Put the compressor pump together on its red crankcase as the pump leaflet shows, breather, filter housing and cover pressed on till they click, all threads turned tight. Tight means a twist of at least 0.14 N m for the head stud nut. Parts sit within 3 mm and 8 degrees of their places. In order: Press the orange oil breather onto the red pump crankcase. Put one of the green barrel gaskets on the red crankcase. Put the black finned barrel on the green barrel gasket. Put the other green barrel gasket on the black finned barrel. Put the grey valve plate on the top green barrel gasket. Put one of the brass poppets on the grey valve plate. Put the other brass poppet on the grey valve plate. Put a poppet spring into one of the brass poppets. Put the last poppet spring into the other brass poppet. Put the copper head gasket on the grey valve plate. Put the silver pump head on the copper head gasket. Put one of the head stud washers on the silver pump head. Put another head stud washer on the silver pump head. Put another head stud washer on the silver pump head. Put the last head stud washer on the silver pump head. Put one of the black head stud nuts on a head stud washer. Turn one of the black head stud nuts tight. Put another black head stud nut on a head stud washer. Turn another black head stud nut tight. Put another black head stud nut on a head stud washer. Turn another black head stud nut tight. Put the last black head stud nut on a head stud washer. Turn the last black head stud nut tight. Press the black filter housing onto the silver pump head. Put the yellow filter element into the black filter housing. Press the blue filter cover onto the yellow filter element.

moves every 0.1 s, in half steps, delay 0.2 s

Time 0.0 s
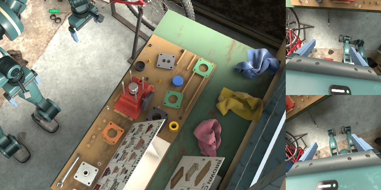C566 R387840403500600501435501424110e337798349 L441838472500600500434500425110e405793537

hold
B502501501
B506505503
B512510505
B519516508
B525521510
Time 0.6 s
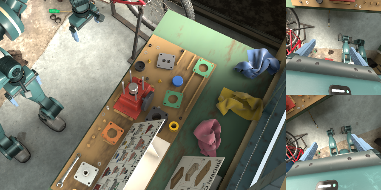C566 R390840403500600501435501424110e341798349 L444838473501600500435500424110e408793538

B530526513
B535529515
B539533516
B542536518
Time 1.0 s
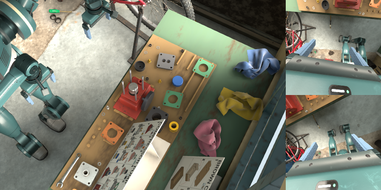C566 R408840406500600501438501422110e360798350 L459838477500600500437500422110e420793541

B543538519
B545538520
B546539519
B546539519
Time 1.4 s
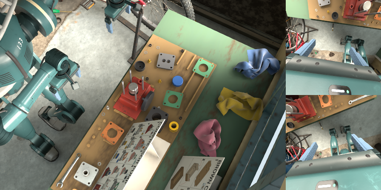C566 R434840411500600501442500418110e389798352 L481838485500600500442500419110e439793547

B544538519
B542536518
B539533517
B536530515
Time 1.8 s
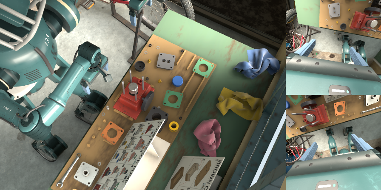C566 R460840418500600501447500415110e418798357 L503838494500600500446500416110e458793553

B531526513
B526522511
B520518509
B514512507
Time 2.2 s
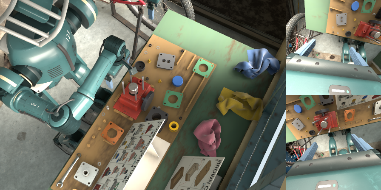C566 R479840424500600501450500413110e440798361 L519838502500600500449500414110e471793559

B508507504
hold
hold
hold
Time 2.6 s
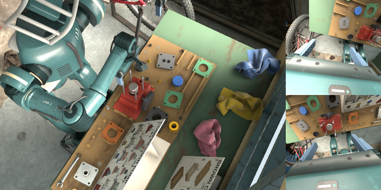C566 R485840426500600501451500413110e446798362 L524838504500600500451500413110e475793561

hold
hold
hold
L499500502
L501504504498498501500
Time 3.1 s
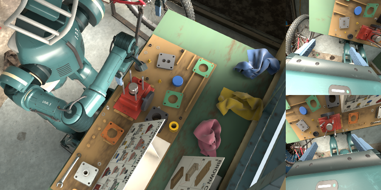C566 R484840426500600501451500413110e446798362 L523838504500600500451500413110e475793561

L501506509496494501500
L501510511496492501500
L500512513493492502500e492518512
L500516513491490503500
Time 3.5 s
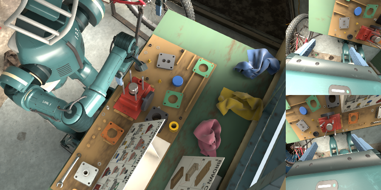C566 R484840426500600501451501413110e446798362 L523839506500600498454498411110e474796562

L502520513491490503500
L503524511491490503500
L501526509488488505500
L499530502488488507500e499546518
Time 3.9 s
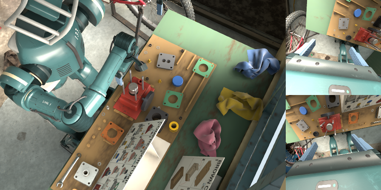C566 R484840426500600501451501413110e446798362 L524843508498600491460491409110e473802566

L501534498488490507500e506554514
L501536490487492509500e512556510
L501536482487494509500e518554503
L502536473487496509500e521552500
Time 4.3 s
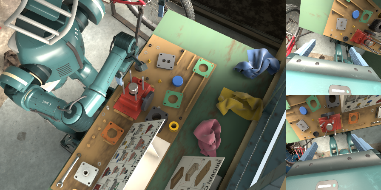C566 R484840426500600501451501413110e446798362 L524850508494598481468480408110e474812569

L502536465488500507500e524552497
L501534456489502507500e530546490
L501530450491504508500e539540483
L501528444494504506500e541536477
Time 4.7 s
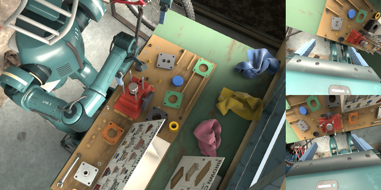C566 R484840426500600501451500413110e446798362 L524857501489595472470470410110e479823568

L499522441497506503500e544532474
Re500496500 L498516439499510502500e545520468
Re499498502 L499512441502510501500e546508466
L500508439504512499500e549500463
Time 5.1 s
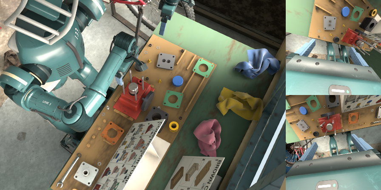C566 R484840426500600501451500413110e446798362 L524862490484594470467466412110e487829562

Re499498502 L499504443507512498500e546490460
Re500502500 L499500449510510495500e541482462
Re500504500 L499496456511508493500e537478461
L499496462513508491500e533474462
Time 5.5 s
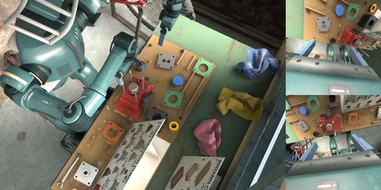C566 R484840426500600501451500413110e446798362 L524863478483596476460471413110e497828554

L503496470513508491500e528468465
L504492474514506490500e522464469
L506490481514504490500e516462474
L506490487514502490500e515466473
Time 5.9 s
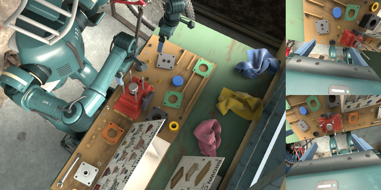C566 R484840426500600501451500413110e446798362 L524862471488598486454482413110e503821547

L507490490512502489500e508464480
L506492494509502490500e505470483
L506492495509500490500e505474485
L507492498509500492500e504478487
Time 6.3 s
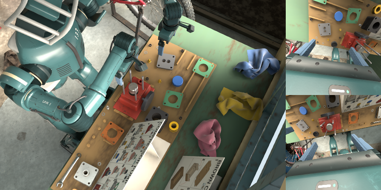C566 R484840426500600501451500413110e446798362 L526860469496600495451493413110e505814542

L506494500506500494500e501482490
L504496501503500497500
L500498500502500499500
hold
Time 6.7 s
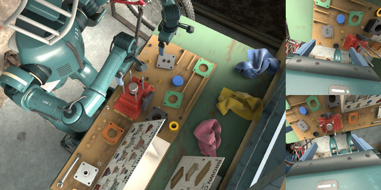C566 R484840426500600501451500413110e446798362 L527859469500600499452499413110e505811540

hold
hold
R488512478500500500460 L522520503500500500486
R475526453500500500460 L547542504
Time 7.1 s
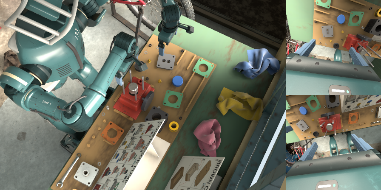C566 R484840426500600501451501413110e446798362 L527859469500600500451500413110e505810540

R463542422500500500460 L575562502
R453552406500500500460 L596572502e521518471
R446558396499500502460 L607578506e524518463
R442558394499500502460 L609580506e527520454
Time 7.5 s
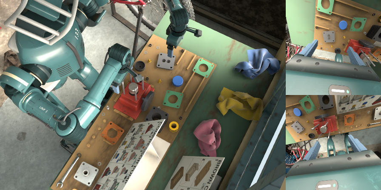C566 R477847412500600501451501413083e438803348 L541870469500600500452500412096e508814536

R442558396499500502465 L607586506
R441560394 L601592504498500499500
R442560394 L585600501
R442560396500502500500 L566604502
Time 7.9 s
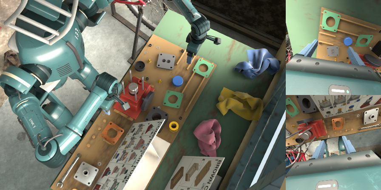C566 R465860390500600501451501413047e418813332 L563887470499600500452499412096e514820525

R441560398 L540592500
R439562398e374536474 L519570500
R439562398499500502500e380528488 L507538498
R439564398e382528497 Le502502492
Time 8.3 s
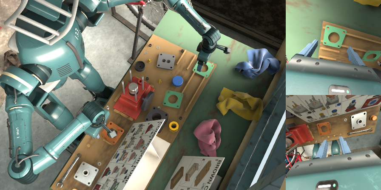C566 R453872369501600501450501413039e393823323 L572906470499600499452499412096e517830516

R441562398e389526506
R439564398
R439566400499502502500
R441566400
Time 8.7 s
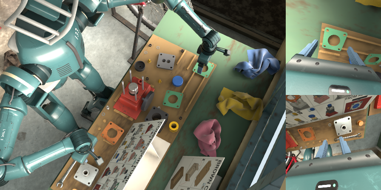C566 R441886347500600501450501413039e369828324 L572908470500600499452499412096e517830515

R443564405
R447562415498500499500
R459552437
R475538459
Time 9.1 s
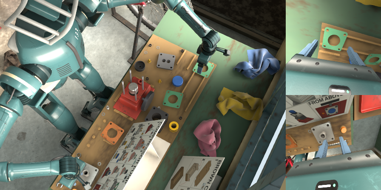C566 R429899328499600501450501414039e356830328 L572908470500600499452499412096e517830516

R489520480
hold
hold
hold
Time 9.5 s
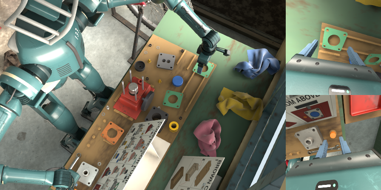C566 R426904322500600501450500414039e354830329 L573908470500600499452499412096e517830516

hold
R504522499
R507542498
R505550497501502498500
R502540499
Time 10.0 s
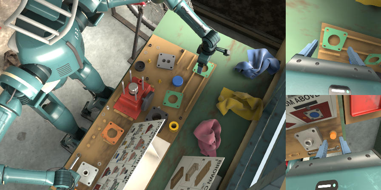C566 R426909322500600501450500414039e356831328 L573908470500600499452499412096e517830516

R500524500
hold
R500502500
R500500500500498500462
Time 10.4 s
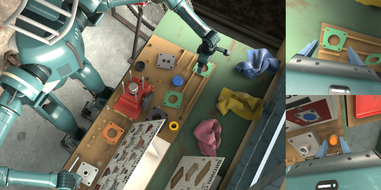C566 R427914322501600501449501414039e357832328 L573908470500600499452499412096e517830516

hold
hold
hold
hold
hold
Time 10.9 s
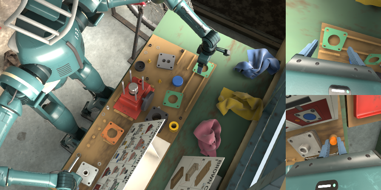C566 R427914322501600501450501414021e357832328 L573908470500600499452499412096e517830516

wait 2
R500476500
R500454500
R505452506
R509462517
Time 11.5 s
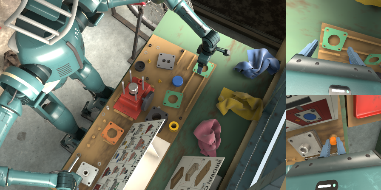C566 R427911322501600501450501414021e355831328 L573908470500600499452499412096e517830515

R521460540
R534450565
R550440591
R556434603500502500500e563490480 Le502500501
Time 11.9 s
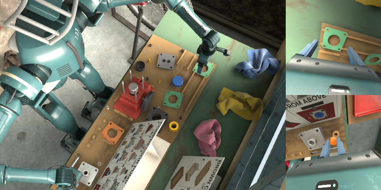C566 R430902328501600501450501414021e357830328 L572908470500600499452499412096e517830515

R559430608
R559430606
R559434608
R561432609e617474492
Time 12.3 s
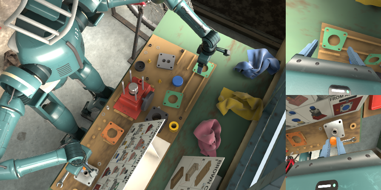C566 R441888348501600500449500414021e373828323 L573908470500600499452499412096e517830515

R561432609e625466503
R561434609e631460517
R561436607e629458529
R563436607e627456543
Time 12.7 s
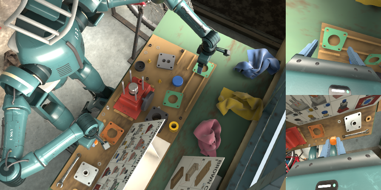C566 R453874371501600500449500414021e399822324 L573908470500600499452499412096e517830516

R565438610e623454557
R564444612e615454569
R566448612
R568450613501500498500
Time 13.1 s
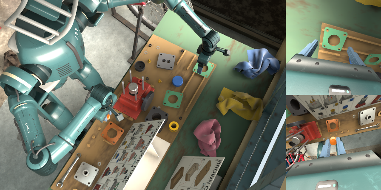C566 R466861393500600500449500414021e425812335 L573908470500600499452499412096e517830516

R570460613
R571472616
R572494614
R568518607e562500605
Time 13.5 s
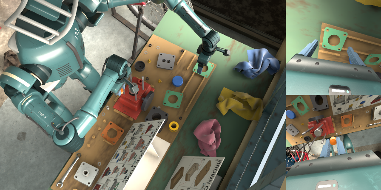C566 R480852417500600500449500414021e445805356 L573908470500600499452499412096e517830516

R558552589e548516588
R548580569
R534608546
R523620528
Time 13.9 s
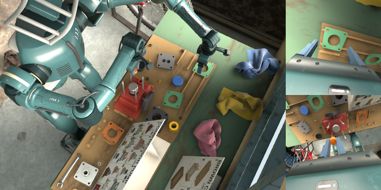C566 R493857438499600500449500414021e456808375 L573908470500600499452499412096e517830516

R512606514499498498500
R505578504
R500544500
hold
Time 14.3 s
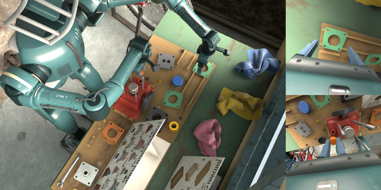C566 R497879444500600500449500414021e459819380 L573908470500600499452499412096e517830516

R501502498
hold
hold
hold
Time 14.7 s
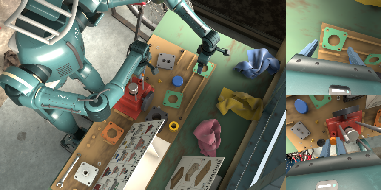C566 R497883444500600500449500414021e460820379 L573908470500600499452499412096e517830516

R498516501502500501500
R493532502503500503500
R493544502
R498544501501500502500
R499530502
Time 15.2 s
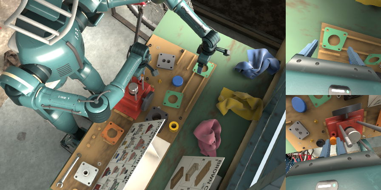C566 R496888444499600501449501414021e460823379 L573908470500600499452499412096e517830516

hold
hold
hold
R501508498
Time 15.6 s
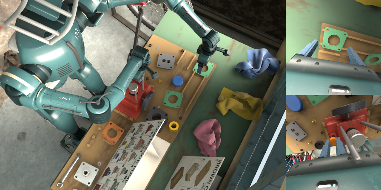C566 R496892445499600502449501414021e460826379 L573908470500600499452499412096e517830516

R501516498
R500520500
R499516502
hold
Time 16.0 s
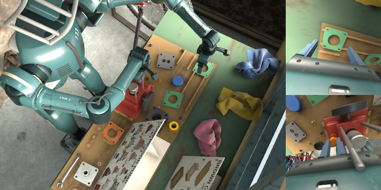C566 R496895444499600502449501414021e460827379 L573908470500600499452499412096e517830516

R500506500
hold
hold
R500508500
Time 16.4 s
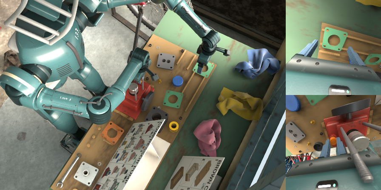C566 R496896444499600502449501414021e460828380 L573908470500600499452499412096e517830516

R498518499
R498522499
R500524500
R500526500
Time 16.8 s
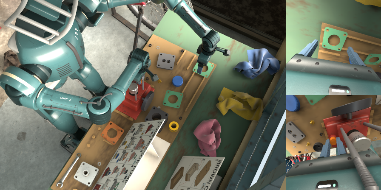C566 R496897444499600502449501414021e460828380 L572907470500600499452499412096e517830516

hold
hold
R501514498
R501506498
R501500498
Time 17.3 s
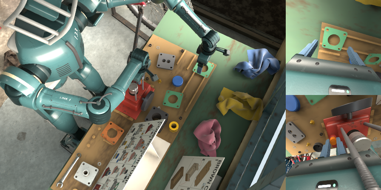C566 R496897445499600502449501414021e460828380 L572908470500600499452499412096e517830516

R501496498
R500494500
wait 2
R501494498499500502512
hold
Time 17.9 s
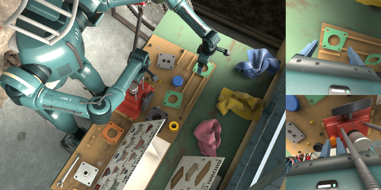C566 R496897445499600502449501414021e460828380 L573908470500600499452499412096e517830516

R498498499
R498502501500500500500
R500490500 L501514498500502500500
R500466500 L504536495500504500500
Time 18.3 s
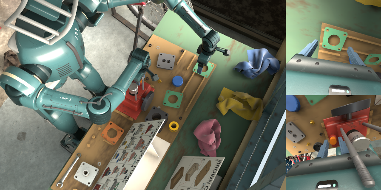C566 R496896444498600501449500414033e460828380 L573908470500600499452499412096e517830516

R500446500 L504548495500504500500
R500438500 L501542496500504500500
R498426493 L500528500
R492414485 L500512500
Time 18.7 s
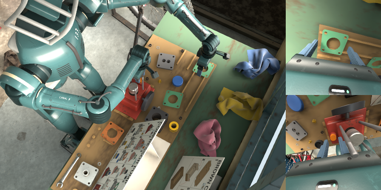C566 R496887444498600502449500414033e460823379 L573916469499600499450499414096e518835513

R481404467 L500502500500500500460
R465402443 L501498498500500500460
R453408423 L501500498500500500460
R443422407 L498500499500500500460
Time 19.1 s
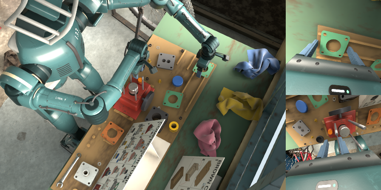C566 R492868438499600501450501414033e456813371 L573917469499600499449499414085e518836512

R436438401 L498500499500500500490
R432450395e422476405 L500500500500500500490
R429460390 L502500501500500500490
R428468388
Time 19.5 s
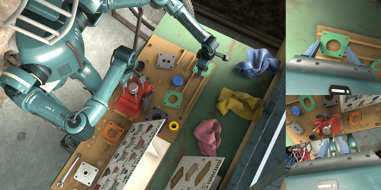C566 R480854418499600501450501414033e442807352 L573917469499600499449499414081e518836512

R426478387
R423486389
R421494388e379522430
R419502387e370526439
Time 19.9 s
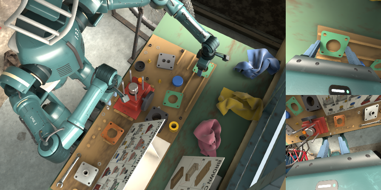C566 R464848395500600501450501414033e421808334 L573917469499600499449499414081e518836512

R421512390e364532452
R420520392e360540465
R420532394e358546479
R421542396
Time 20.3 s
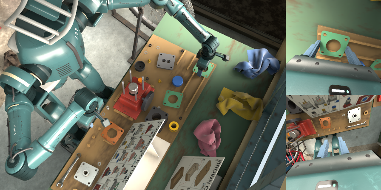C566 R448850372500600501450501414033e393814324 L573917469499600499449499414081e518836512

R425558404
R432572416
R446578437
R467570465
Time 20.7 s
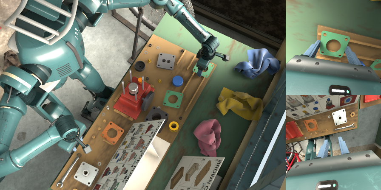C566 R433861352499600501449501414033e365824325 L573917469499600499449499414081e518836512

R484550485
hold
hold
R500500500
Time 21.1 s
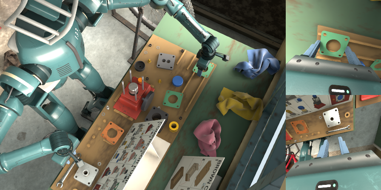C566 R428872347499600501449500414033e357827328 L573917469499600499449499414081e518836512

hold
L498486499
L496458499
L485426493500504500500e499456525
L467398486500512500500e496440532
